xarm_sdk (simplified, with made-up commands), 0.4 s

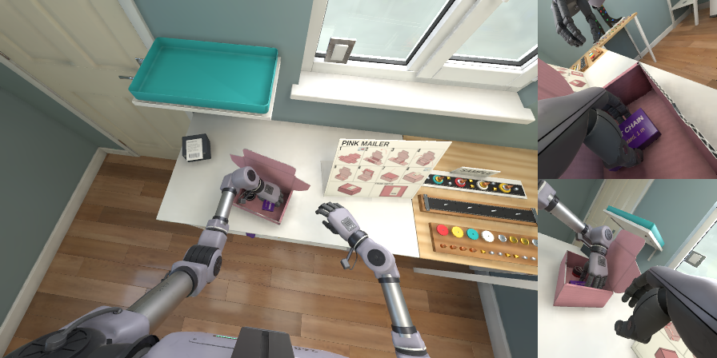R 358 -181 934, 30 30 -90, 73 54 42, 32, tips 15 24 124, 23 71 125, 5 70 125, -13 71 122, -33 71 110. L 428 28 801, 0 0 -100, 17 99 0, 50, tips 15 -12 125, 23 -77 126, 5 -76 126, -13 -75 122, -33 -71 109. Base. Head 7 69. Camera 215 7 1644, 36 4 -93, 12 -99 0
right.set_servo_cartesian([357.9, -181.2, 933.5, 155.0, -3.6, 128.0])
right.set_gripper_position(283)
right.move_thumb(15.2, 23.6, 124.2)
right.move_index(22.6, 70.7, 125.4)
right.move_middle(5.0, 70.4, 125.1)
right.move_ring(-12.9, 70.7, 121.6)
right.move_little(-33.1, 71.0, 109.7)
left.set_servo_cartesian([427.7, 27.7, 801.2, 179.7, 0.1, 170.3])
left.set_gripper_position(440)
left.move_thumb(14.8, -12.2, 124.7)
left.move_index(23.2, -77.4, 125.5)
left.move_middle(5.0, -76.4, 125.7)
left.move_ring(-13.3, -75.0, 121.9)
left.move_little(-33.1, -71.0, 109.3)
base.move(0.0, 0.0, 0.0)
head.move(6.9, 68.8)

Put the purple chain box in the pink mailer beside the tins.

right.set_servo_cartesian([357.9, -181.1, 933.6, 155.0, -3.6, 128.0])
right.set_gripper_position(284)
right.move_thumb(15.4, 23.9, 123.7)
right.move_index(22.4, 71.5, 126.3)
right.move_middle(5.0, 70.2, 125.1)
right.move_ring(-13.2, 70.6, 121.7)
right.move_little(-32.7, 70.9, 109.7)
left.set_servo_cartesian([427.6, 27.3, 800.9, 179.7, 0.1, 170.3])
left.set_gripper_position(450)
left.move_thumb(14.7, -11.1, 124.7)
left.move_index(23.2, -78.4, 125.5)
left.move_middle(5.0, -77.4, 125.7)
left.move_ring(-13.3, -76.0, 121.9)
left.move_little(-32.7, -70.9, 109.3)
